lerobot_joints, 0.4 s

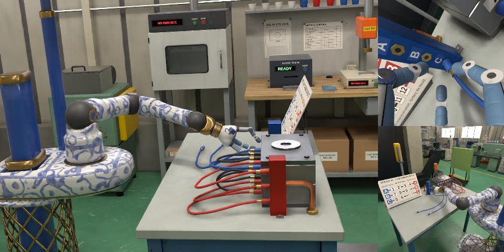R joints -71 94 -80 107 152 36 116, 701 127 924, 89 -7 -45, -45 5 -89, 39, tips 0 -29 146, 23 13 146, -22 14 146. Torso joints 561. Base. Camera 536 -1761 1525, -4 97 -26, 100 3 -6
{"j1.pos": -71.4, "j2.pos": 94.2, "j3.pos": -79.8, "j4.pos": 107.3, "j5.pos": 151.8, "j6.pos": 35.8, "j7.pos": 115.8, "grip.pos": 27, "thumb_x.pos": 0.0, "thumb_y.pos": -29.2, "thumb_z.pos": 145.6, "index_x.pos": 23.3, "index_y.pos": 13.3, "index_z.pos": 145.9, "middle_x.pos": -22.3, "middle_y.pos": 13.8, "middle_z.pos": 145.7, "t1.pos": 560.9, "forward.pos": 0.0, "left.pos": 0.0, "turn_left.pos": 0.0}

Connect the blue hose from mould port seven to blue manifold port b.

{"j1.pos": -59.6, "j2.pos": 79.5, "j3.pos": -81.5, "j4.pos": 108.1, "j5.pos": 130.7, "j6.pos": 65.2, "j7.pos": 109.9, "grip.pos": 34, "thumb_x.pos": 0.0, "thumb_y.pos": -32.5, "thumb_z.pos": 146.2, "index_x.pos": 28.1, "index_y.pos": 16.0, "index_z.pos": 146.1, "middle_x.pos": -27.9, "middle_y.pos": 16.0, "middle_z.pos": 146.3, "t1.pos": 558.8, "forward.pos": 0.2, "left.pos": 0.0, "turn_left.pos": 0.0}
